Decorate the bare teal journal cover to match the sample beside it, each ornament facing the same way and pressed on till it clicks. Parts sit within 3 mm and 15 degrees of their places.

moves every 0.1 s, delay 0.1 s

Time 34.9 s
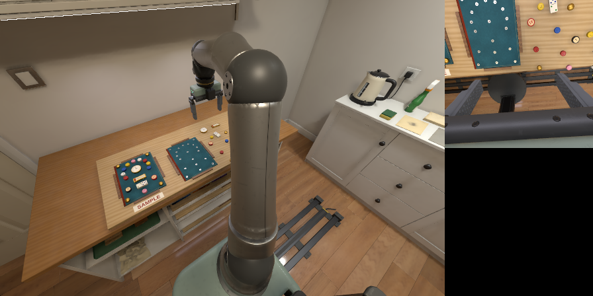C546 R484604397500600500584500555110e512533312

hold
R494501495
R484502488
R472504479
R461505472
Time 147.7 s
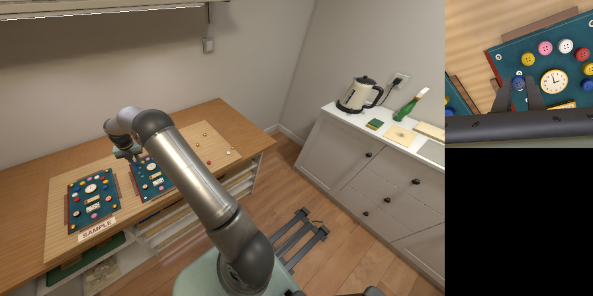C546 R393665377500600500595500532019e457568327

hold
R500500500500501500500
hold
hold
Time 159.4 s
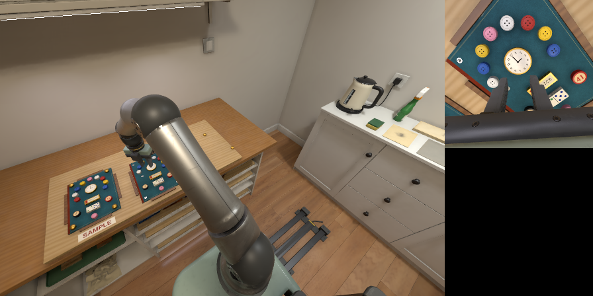C546 R411662373500600501600500491032e466554320

R558500511
R558500510
R558499510
R557499511
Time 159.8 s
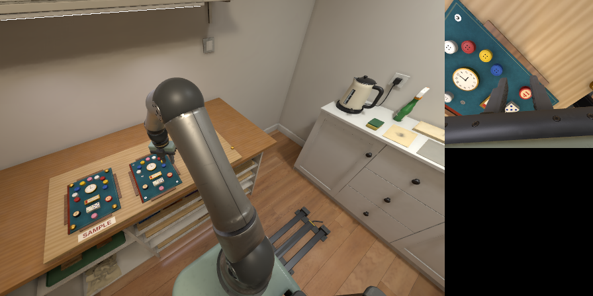C546 R433661377500600501600500491032e479546321

R557500511
R557500510500501500500
R556499510
R551500510
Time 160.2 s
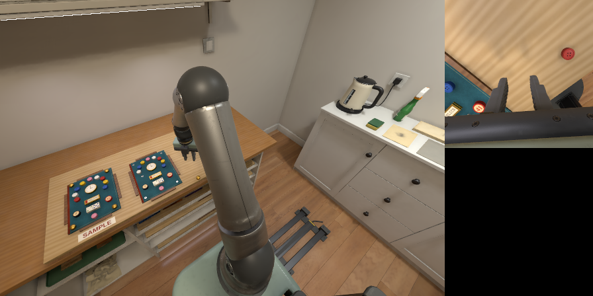C546 R462661382500600501600500490032e491542321

R540503508
R529505505
R515508502
R504510501
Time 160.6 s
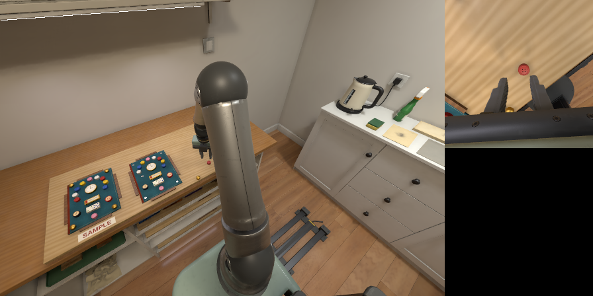C546 R481662385500600501600500490032e499541323

R500507500
hold
hold
hold
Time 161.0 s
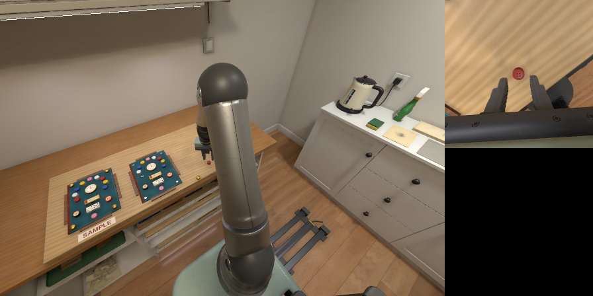C546 R482665385500600501599500490032e499542324

R500512501
R499523501499500500500
R499520501
R500510500
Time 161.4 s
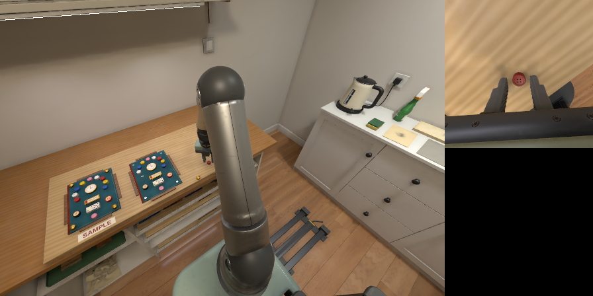C546 R482671385500600499599500490032e498544327

hold
R500502500
R500501500500500500468
R500500500
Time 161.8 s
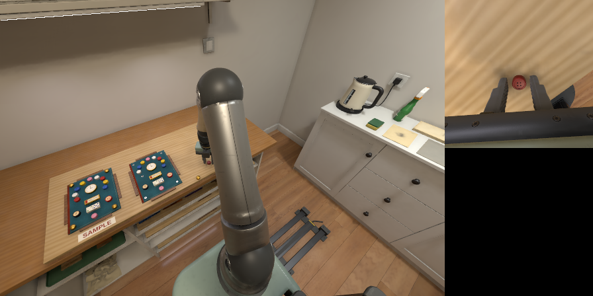C546 R482673386500600500599500490032e498546329

hold
hold
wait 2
R500486500
R498475500
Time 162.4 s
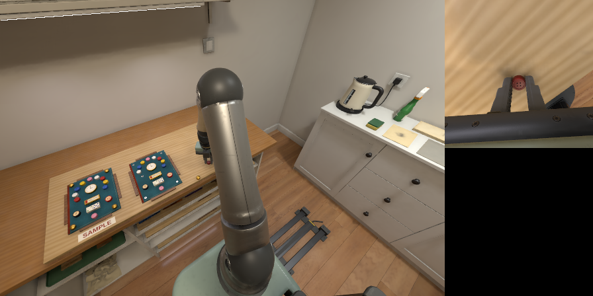C546 R482673386500600500599500490020e498546329

R489478497500497500500
R478489494500494500500
R465494491500492500500
R455495488500489500500
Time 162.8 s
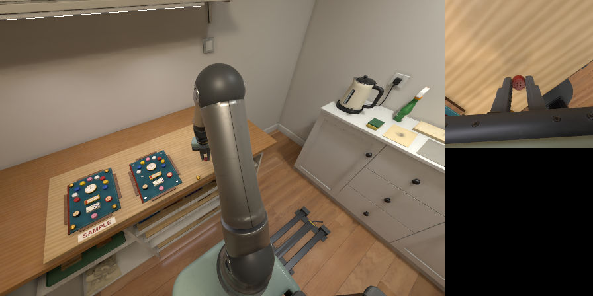C546 R477665384500600500600500494020e497542324

R449498486500488500500
R447500486500487500500
R446501486500487500500
R446501486500487500500e480508501
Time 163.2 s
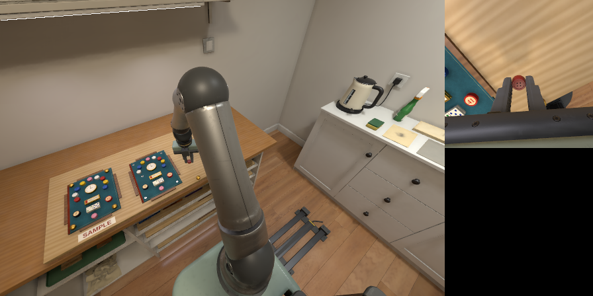C546 R455663379500600500599500513020e489543322

R446500486500487501500
R447500486500487500500
R445500485500487500500
R446501485500487500500
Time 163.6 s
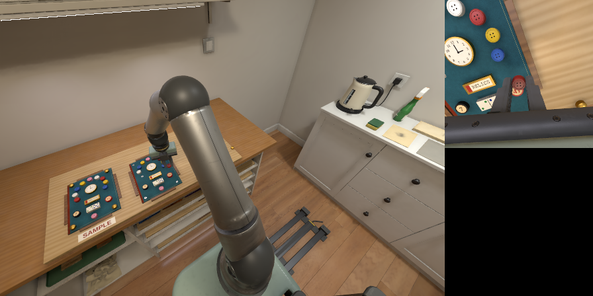C546 R434664373500600500595500530020e479547322

R449501486500488501500
R452501488500488501500
R462501490500490500500
R473503492500494500500
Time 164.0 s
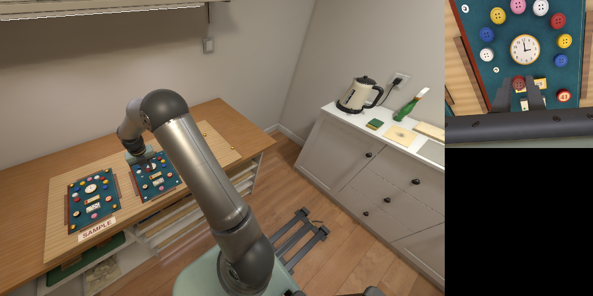C546 R408664367500600500587500550020e468554322

R486505496500497501500
R496507500
hold
hold
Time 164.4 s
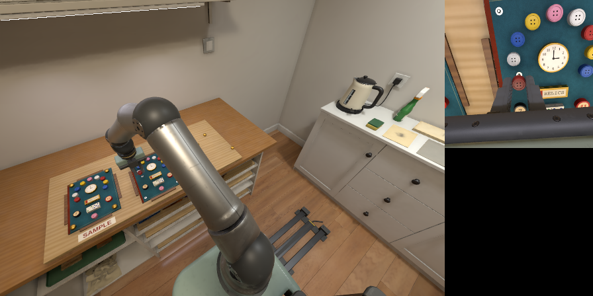C546 R400666365500600500583500555020e463558323

hold
R500507500
R501514499
R501515499
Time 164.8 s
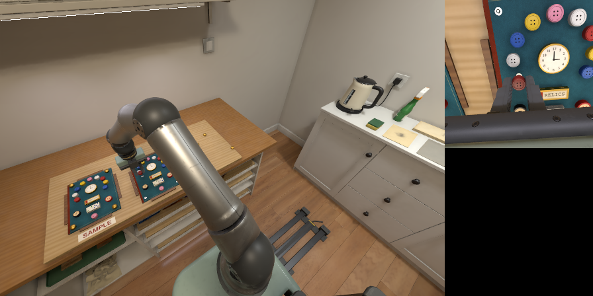C546 R400667365500600500583500555020e463559323

R500513500
R500510500
R500507500
R500501500
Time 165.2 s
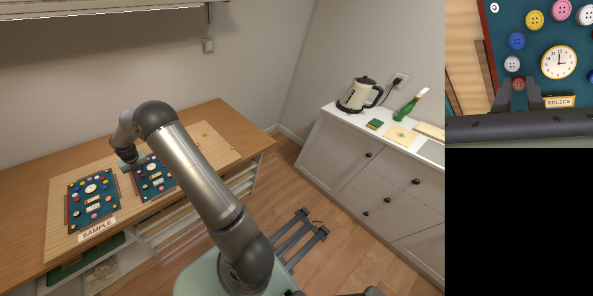C546 R400672365500600500583500555020e461561324

R500496500
R500494500
hold
hold
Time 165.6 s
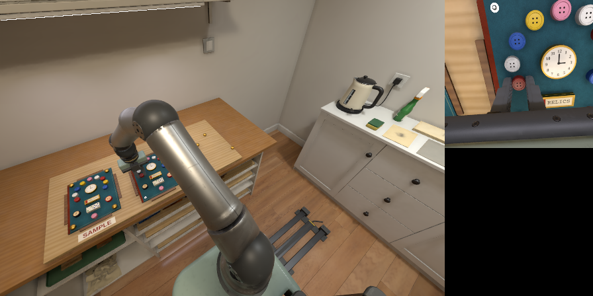C546 R400671364500600500583500555020e462560324

hold
R500502500
R500504500501500499510
R500502500501500499506
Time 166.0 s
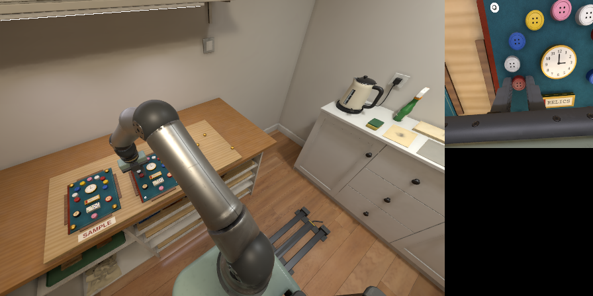C546 R400672364500600500583500555020e462560324

R500500500
hold
R500498500
R500487500
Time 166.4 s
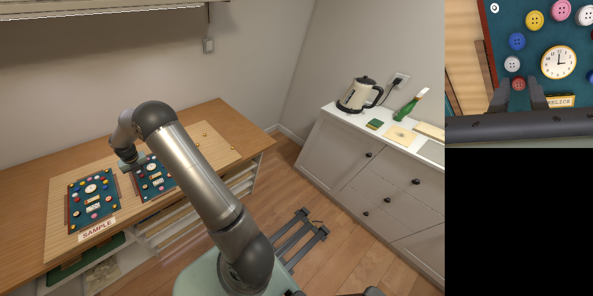C546 R400672365501600500583499555026e461561324

R502478500500500500505
R511479499
R522486499
R535491499
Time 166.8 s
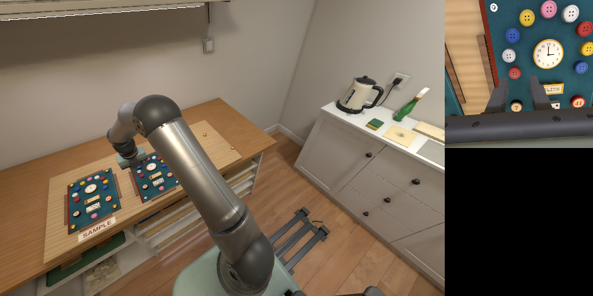C546 R404664364500600501583499555031e465556321

R545494499
R551496499
R554499498
R555500498
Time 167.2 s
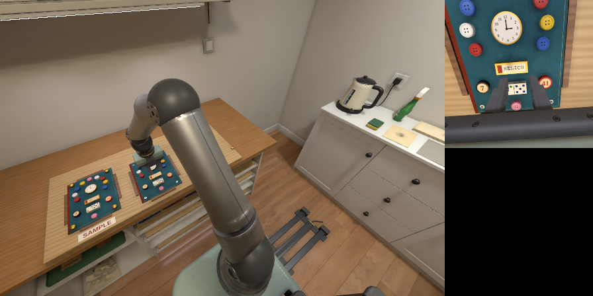C546 R424662364500600501583499555031e476547319

R554499499
R554500499
R554500498
R552500498
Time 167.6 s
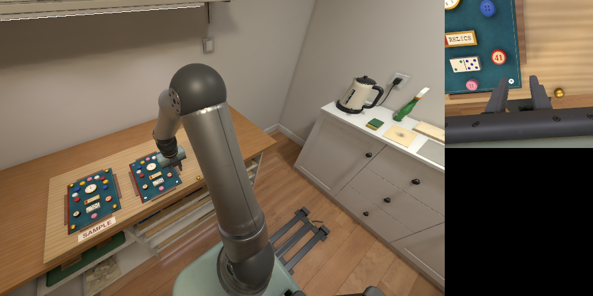C546 R449662363500600500583500555031e489539315

R548500499
R538502499
R527505499
R514509500
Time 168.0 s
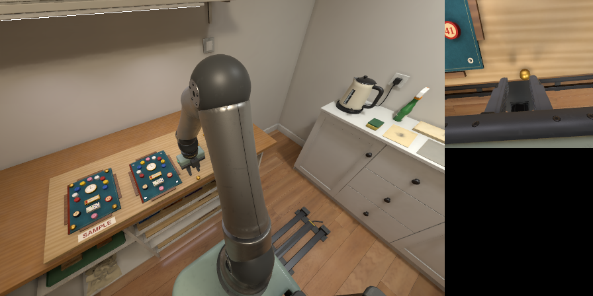C546 R466662362500600500583500555031e498535312

R504510500
R500507500
hold
hold
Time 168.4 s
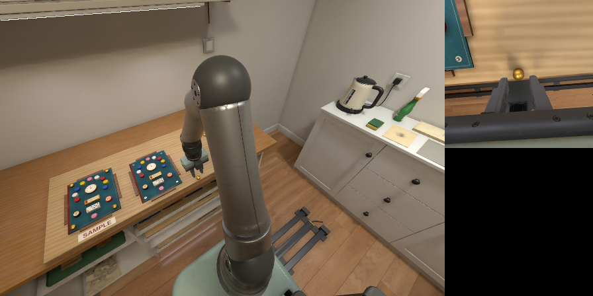C546 R470666362501600500583499555031e499536314

hold
R499511500
R499521499499501501500
R500519500
R501510500
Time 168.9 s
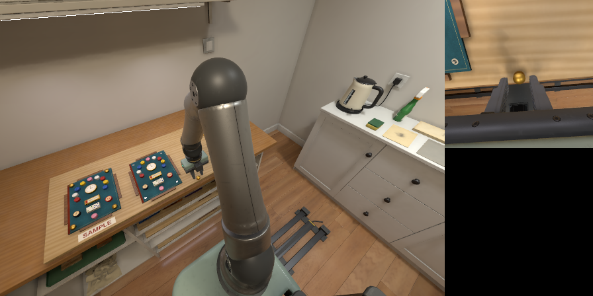C546 R470670362500600500584500555031e498538317

R499504500
R499502500
hold
hold
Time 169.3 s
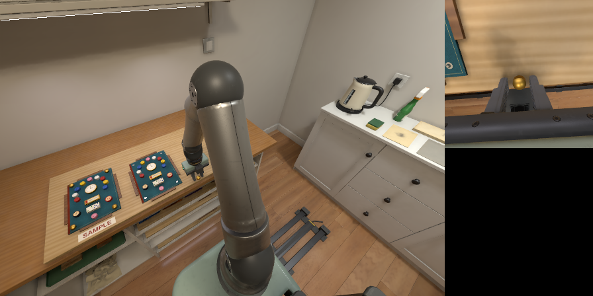C546 R470673362500600499584501554031e497539320

R500500500500500500469
hold
hold
hold
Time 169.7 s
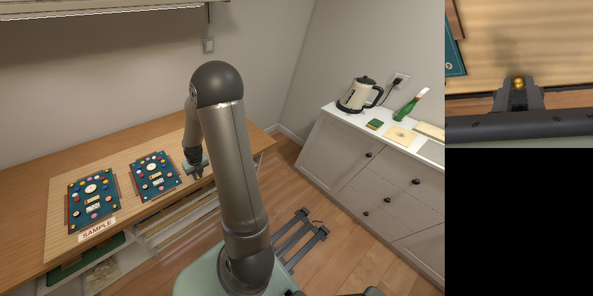C546 R470673362500600499584501554019e497539320

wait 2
R500486500
R496474499
R477478494e499493487
R455489490500499500500
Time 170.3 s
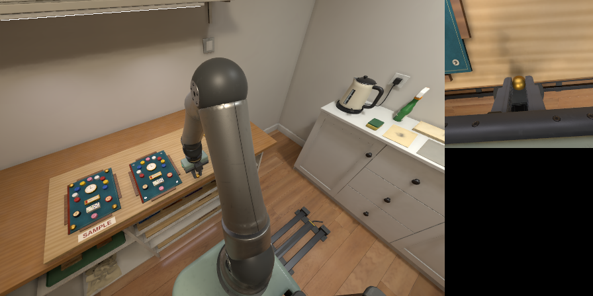C546 R469667362500600500584501554019e498537316

R445494488
R447496488
R468503493
R490508498
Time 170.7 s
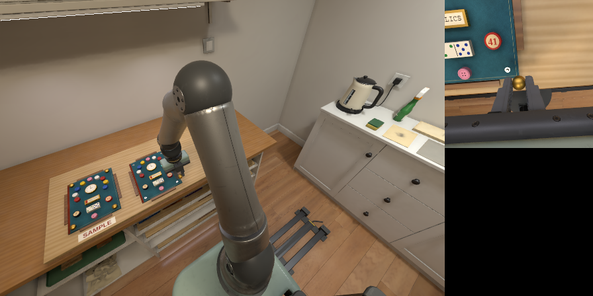C546 R447664357500600500583500555019e490538314

R500506500
hold
R500500500
hold
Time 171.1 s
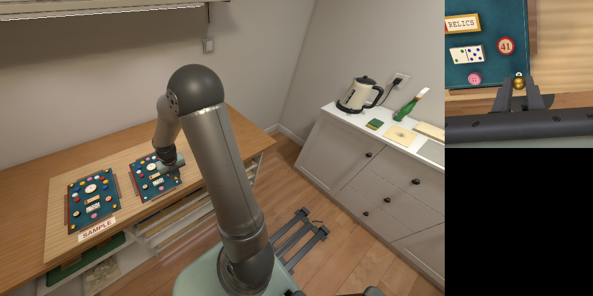C546 R445666357500600500583501555019e488539315

R500500500
hold
R500504500
R501512500
R501516500501500499500
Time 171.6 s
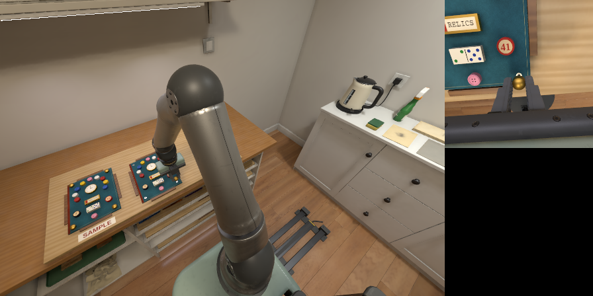C546 R445667357500600500583501555019e487539315

R500515500
R500512500
R500509500
R501510500
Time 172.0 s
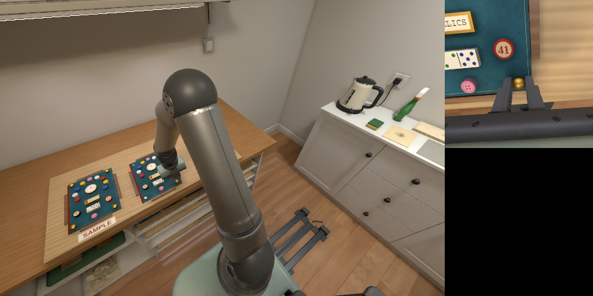C546 R445672357500600501583500555019e484542318

hold
R501506500
R501499500
R501496500
hold
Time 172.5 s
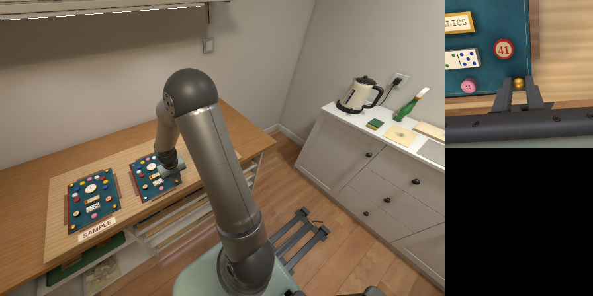C546 R445672356500600500583500555019e485542318

R500497500
hold
R500499500500500500500
hold
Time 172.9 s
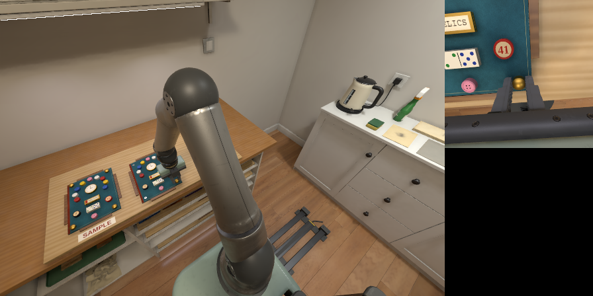C546 R445671356500600500583500555019e485541317

R500501500
R500503500
R500504500500500500510
R500502500500500500506
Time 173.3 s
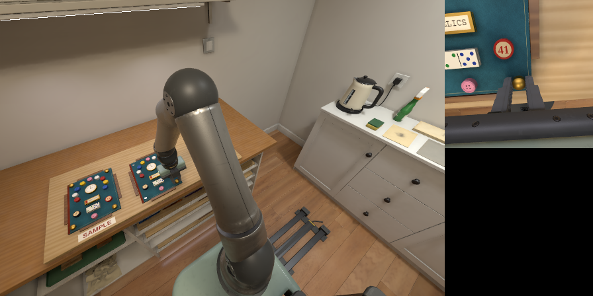C546 R445672356500600500583500555019e485542318

hold
hold
R500493500
R500481500
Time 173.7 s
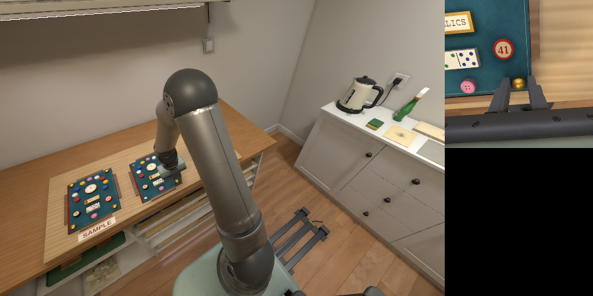C546 R445672356500600500583500555025e485542318

R502477506500500500506
R505482518
R509489532
R513493545
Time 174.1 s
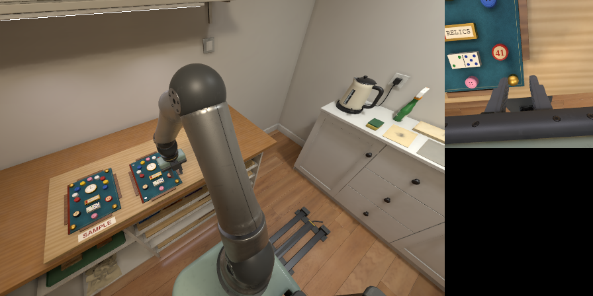C546 R446663362500600500583500555031e489539315

R516496554
R517498558
R517500559
R517500560
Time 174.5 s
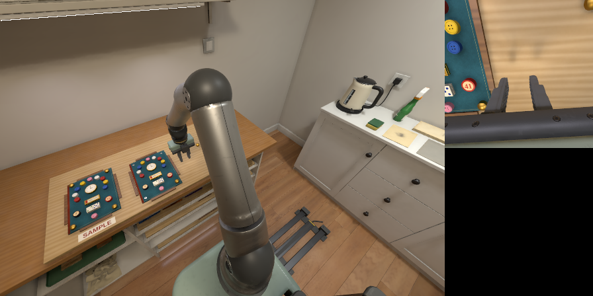C546 R454662386500600500583500555031e492545326

R517500559
R516500556
R514502548
R511505536
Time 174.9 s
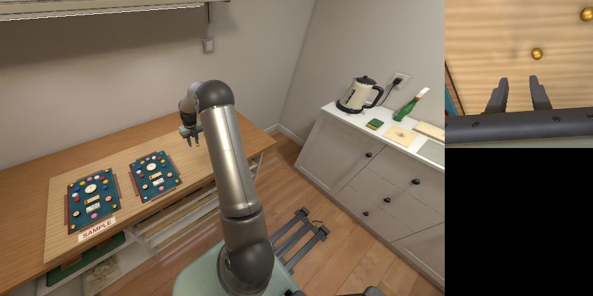C546 R460662409500600500583500555031e494556339

R506507522
R503510510
R501509502
hold
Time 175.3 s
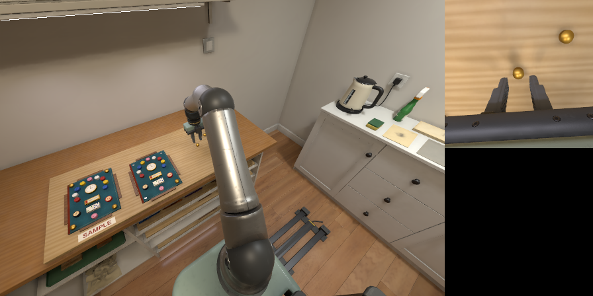C546 R464665419500600500583500555031e495564346

hold
hold
R499511500
R499521500
R499519500
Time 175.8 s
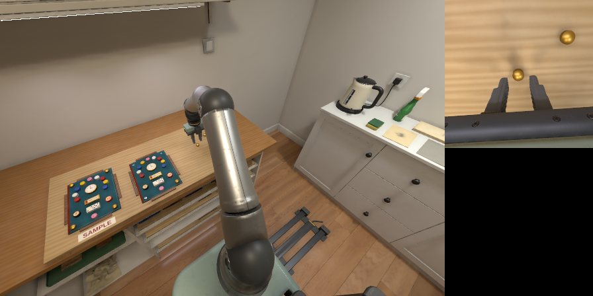C546 R464667420500600500583500555031e495565347

R500510500500501500500
hold
R500502500
R500500500500500500469
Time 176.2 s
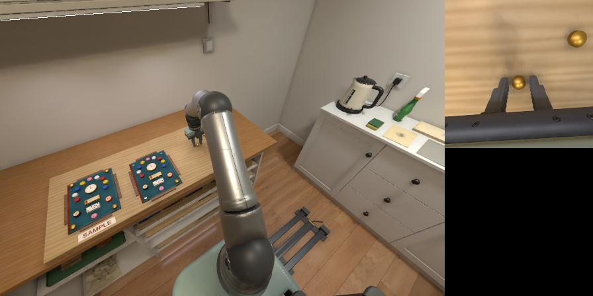C546 R464673420500600500584500554031e494568348

hold
hold
hold
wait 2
R500486500
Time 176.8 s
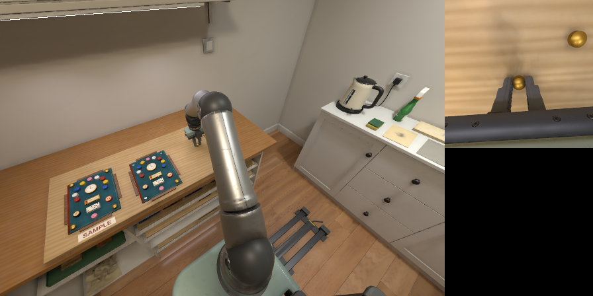C546 R464673420500600500584500554019e494568348

R498474499
R488478495
R475489492
R461495487
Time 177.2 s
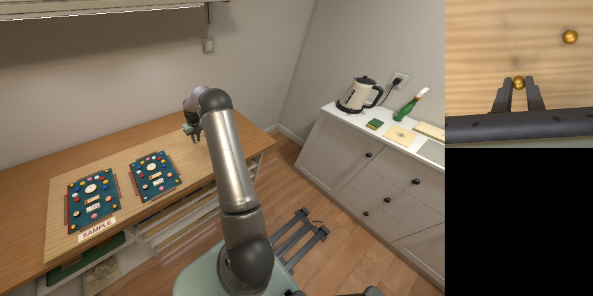C546 R461665419500600500584500554019e493564346

R451496484
R443498481500499500500e474506494
R441500480
R443500481
